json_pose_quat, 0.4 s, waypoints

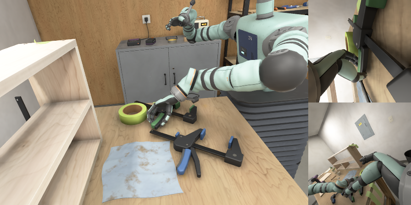R 416 -48 300, -13 97 -19, 99 14 1, 81, tips 13 -10 103, 18 89 104, 3 90 105. L 552 298 15, 34 57 -75, -86 51 0, 25, tips 12 -25 103, 17 -63 105, 4 -63 104. Camera 550 881 422, 2 -88 -48, -100 3 -8
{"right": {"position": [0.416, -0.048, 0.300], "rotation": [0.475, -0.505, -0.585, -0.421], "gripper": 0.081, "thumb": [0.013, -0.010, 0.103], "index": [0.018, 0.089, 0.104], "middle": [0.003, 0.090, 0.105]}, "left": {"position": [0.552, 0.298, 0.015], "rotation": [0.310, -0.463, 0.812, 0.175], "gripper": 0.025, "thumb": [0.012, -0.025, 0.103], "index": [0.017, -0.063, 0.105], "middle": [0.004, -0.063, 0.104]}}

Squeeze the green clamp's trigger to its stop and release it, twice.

{"right": {"position": [0.415, -0.048, 0.300], "rotation": [0.475, -0.504, -0.586, -0.421]}, "left": {"position": [0.553, 0.296, 0.015], "rotation": [0.310, -0.463, 0.811, 0.176], "gripper": 0.010, "thumb": [0.017, -0.054, 0.089], "index": [0.017, -0.036, 0.096], "middle": [0.004, -0.052, 0.102]}}
